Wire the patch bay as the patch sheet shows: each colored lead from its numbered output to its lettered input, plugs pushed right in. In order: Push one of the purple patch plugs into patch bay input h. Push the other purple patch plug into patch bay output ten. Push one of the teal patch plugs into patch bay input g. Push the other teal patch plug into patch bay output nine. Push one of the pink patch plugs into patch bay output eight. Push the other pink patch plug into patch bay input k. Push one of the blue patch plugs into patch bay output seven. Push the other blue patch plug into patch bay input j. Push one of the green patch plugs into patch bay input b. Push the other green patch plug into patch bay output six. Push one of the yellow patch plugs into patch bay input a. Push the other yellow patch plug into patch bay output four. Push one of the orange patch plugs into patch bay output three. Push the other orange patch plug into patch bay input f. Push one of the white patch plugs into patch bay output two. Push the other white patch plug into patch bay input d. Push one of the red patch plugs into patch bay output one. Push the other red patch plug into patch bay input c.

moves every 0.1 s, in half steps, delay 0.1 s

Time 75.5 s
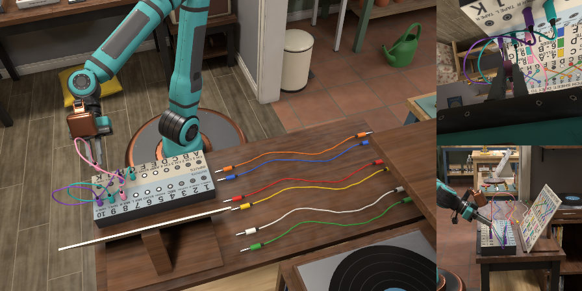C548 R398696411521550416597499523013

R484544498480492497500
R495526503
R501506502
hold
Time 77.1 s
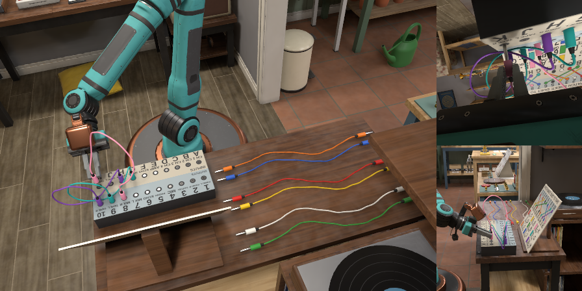C548 R396706411524543413596500527013

R499522502
R499524502
R499524502
R499528502
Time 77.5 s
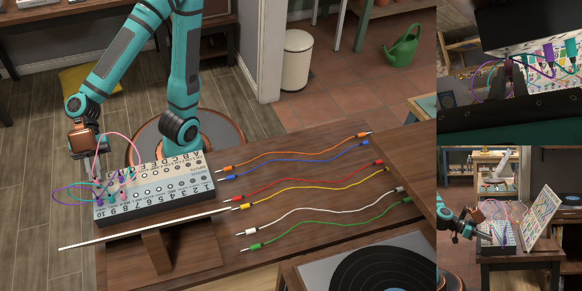C548 R396710411525543413596500527013

R498532499
R498528499
hold
R498520501
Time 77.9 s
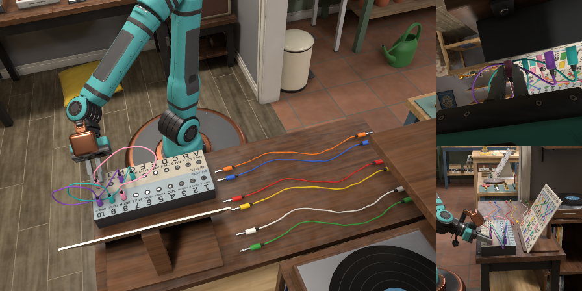C548 R396713411525542413596500527013

hold
hold
hold
hold
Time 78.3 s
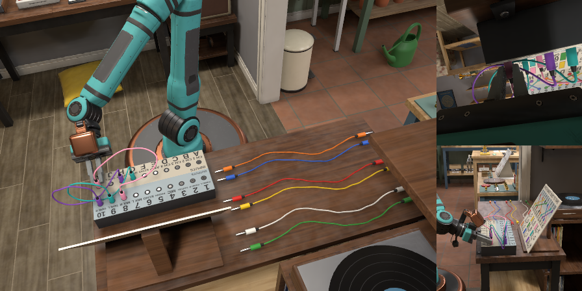C548 R396713411525542413596500527013

hold
hold
R498516499
hold
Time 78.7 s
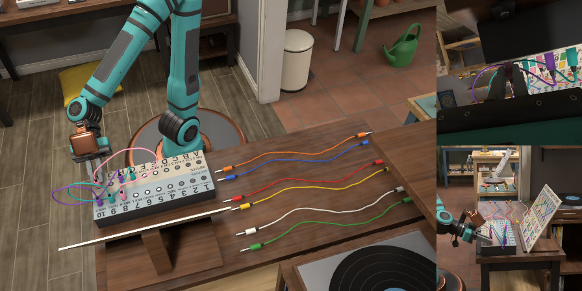C548 R396713411525542413596500527013

R498508499
R498500499
hold
hold
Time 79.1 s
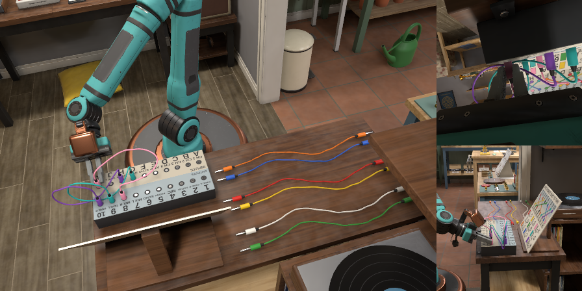C548 R396713411525543413596500527013

R498498501
hold
hold
R498498501500500500513
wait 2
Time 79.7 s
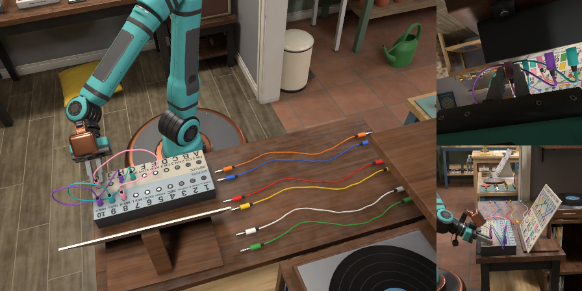C548 R396713411525544413596499527026

hold
hold
hold
R495484526501498502500
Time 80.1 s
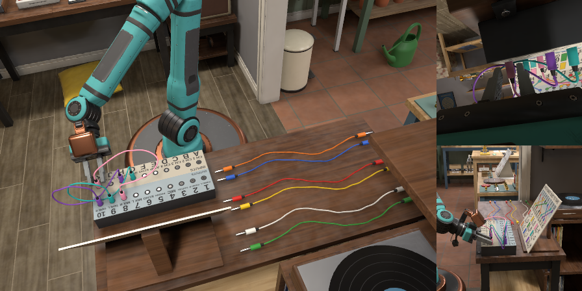C548 R396713411525544413596499527026

R487466553505496504500
R479448579508494502500
R477440591510492503500
R487430598515486505500
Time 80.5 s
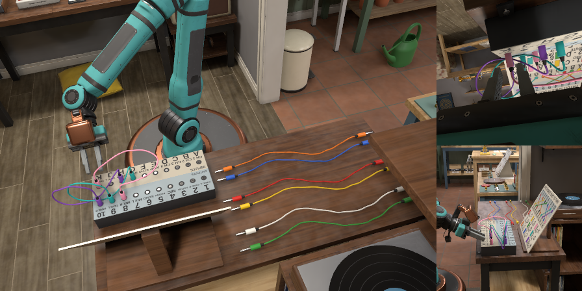C548 R393707420526546415595500530026

R507424597522480509500
R545430568532470513500
R581440535537464516500
R599452508538462518500
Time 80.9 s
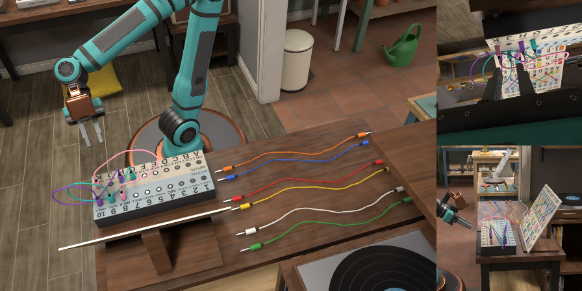C548 R399694435535562430589500545026

R600460497535464520500
R596464493532464521500
R594468492529466521500
R590472491526466522500
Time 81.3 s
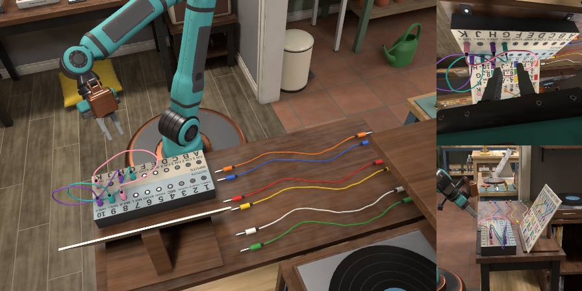C548 R416687434538579453578500563026

R589478492525468523500
R585486493524468524500
R583492493523468525500
R584500491520468525500
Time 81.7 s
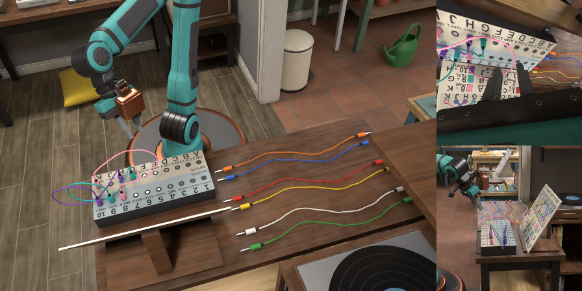C548 R430685433533590471566500575026

R585504492519468526500
R584508492518468527500
R582508493517468529500
R583510494516468530500
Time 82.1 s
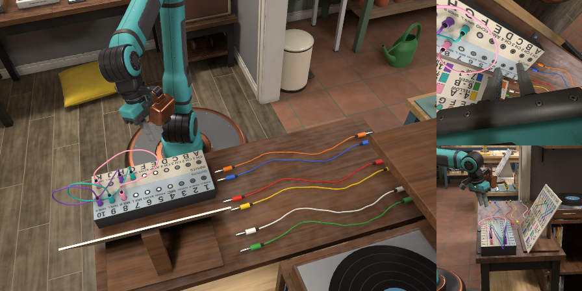C548 R444686431521597487550501587026

R585510493514468531500
R588510493513466532500
R590512492512466534500
R593512492511464536500
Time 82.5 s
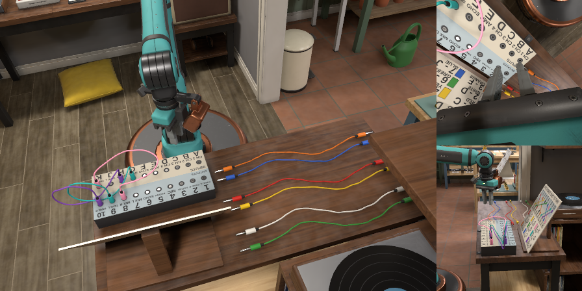C548 R461688430499600499529501596026

R595512490509464537500
R599514491507464539500
R602518492505462542500
R602532492501460542500
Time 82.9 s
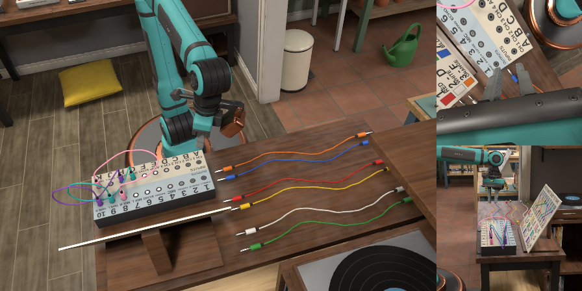C548 R476690428478597501509501600026

R596550494501460542500
R582566494498464540500
R566574496496468536500
R551570496495474528500
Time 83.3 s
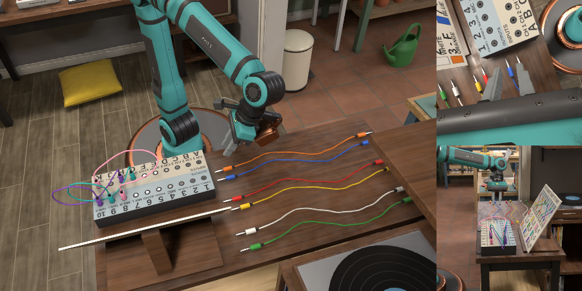C548 R494702426451587491483500599026

R539560499494478521500
R525540499497486512500
R512520501499492506500
hold
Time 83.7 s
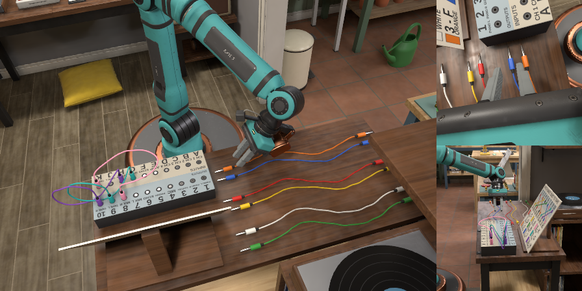C548 R500710425443581484473500596026

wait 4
R498496501
hold
hold
hold
R484526499
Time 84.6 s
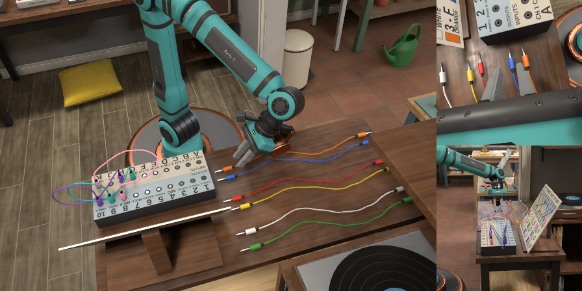C548 R500710425443581484472500596026

R472552496
R466572494
R473570494500502500500
R482560497
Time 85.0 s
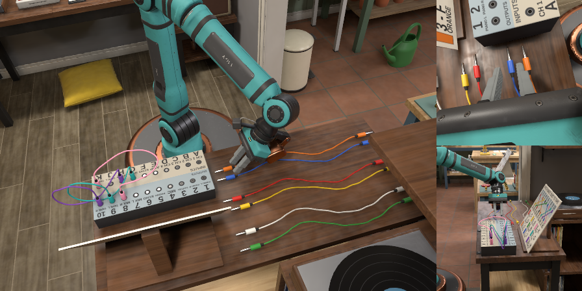C548 R496718425443581484472500596026

R492546500
R495526503
hold
hold
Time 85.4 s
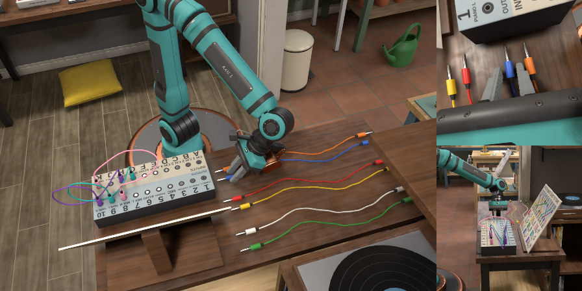C548 R494728424443581484473500596026

hold
R500498500500500500474
hold
R499498502
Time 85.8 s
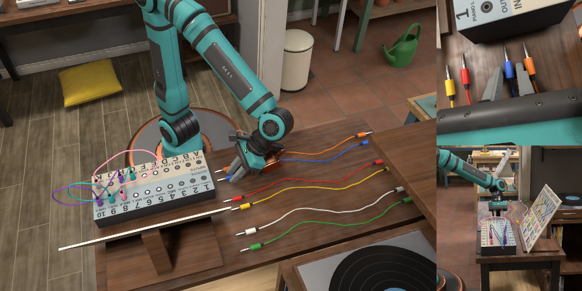C548 R494728424443581484473500596013

hold
hold
hold
R498468501501504496500
R496436501500508494500
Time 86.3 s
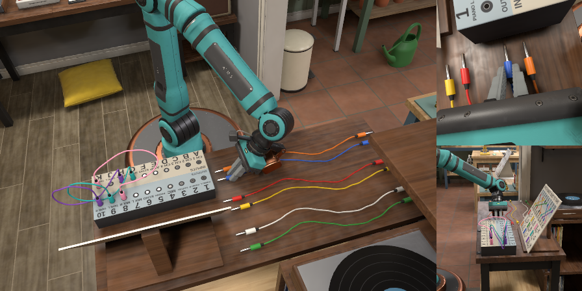C548 R494727424443581485473500596012

R488406499502518486500
R476396496504526478500
R459400489505536468500
R444410484503540462500
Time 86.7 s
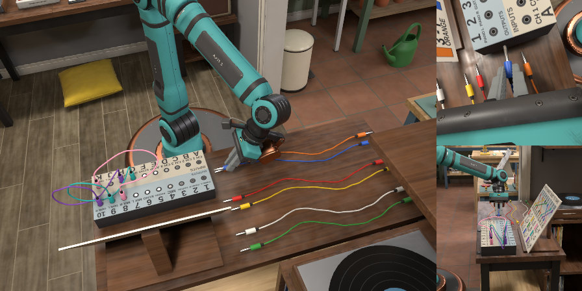C548 R492712423450586492485500599012

R436428482501542458500
R433442480498544456500
R432454481495544454500
R430458480490544455500
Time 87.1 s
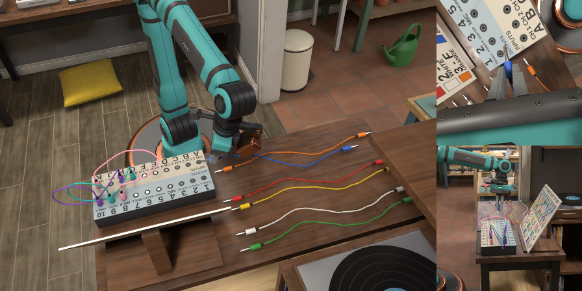C548 R481699420475597503512500599012

R428462481487542457500
R428466480484544458500
R427474478482544460500
R423480478479544461500
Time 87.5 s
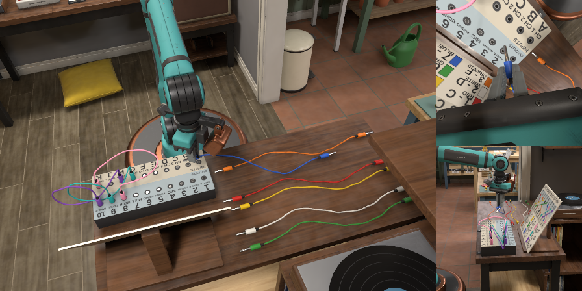C548 R468693416503600499538500592012

R422484479476544463500
R420488478474546464500
R418494476472546468500
R418498477470548470500
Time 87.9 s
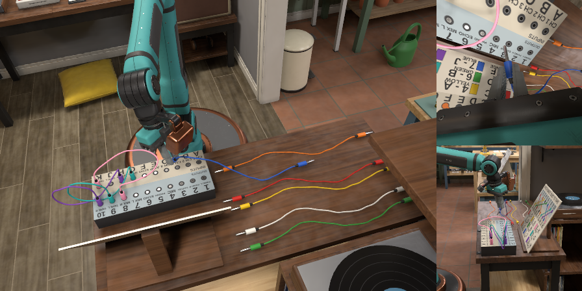C548 R454691412524595481563499578012

R418498476468548472500
R419500476466548475500
R420504477464546477500
R422510478461546479500
